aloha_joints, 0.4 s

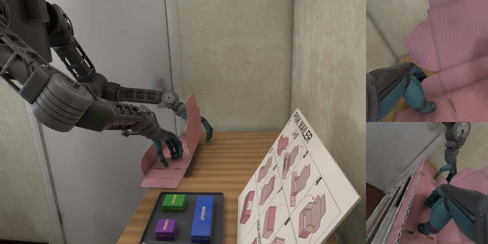R joints 47 22 -93 88 17 -39 25, 467 46 838, 27 -11 -96, 44 90 2, 50, tips 14 12 124, 20 75 124, 4 79 125, -13 81 121. L joints 12 24 -18 77 45 -39 -2, 587 228 843, 6 -31 -95, -98 14 -11, 56, tips 15 -11 124, 21 -82 125, 4 -82 125, -12 -83 122. Torso joints 658. Base. Camera 535 -976 1283, -1 96 -28, 100 -1 -7
[0.213, 0.410, -0.317, 1.342, 0.782, -0.684, -0.036, 0.58, 0.015, -0.011, 0.124, 0.021, -0.082, 0.125, 0.004, -0.082, 0.125, -0.012, -0.083, 0.122, 0.822, 0.377, -1.627, 1.528, 0.291, -0.685, 0.429, 0.52, 0.014, 0.012, 0.124, 0.020, 0.075, 0.124, 0.004, 0.079, 0.125, -0.013, 0.081, 0.121, 0.658, 0.000, 0.000, 0.000]

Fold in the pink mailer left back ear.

[0.038, 0.432, -0.222, 1.591, 0.633, -0.758, 0.198, 0.58, 0.015, -0.012, 0.124, 0.021, -0.082, 0.125, 0.004, -0.082, 0.125, -0.012, -0.083, 0.122, 0.811, 0.370, -1.635, 1.502, 0.284, -0.673, 0.428, 0.54, 0.016, 0.017, 0.125, 0.024, 0.089, 0.126, 0.004, 0.079, 0.125, -0.013, 0.081, 0.121, 0.657, 0.000, 0.000, 0.000]
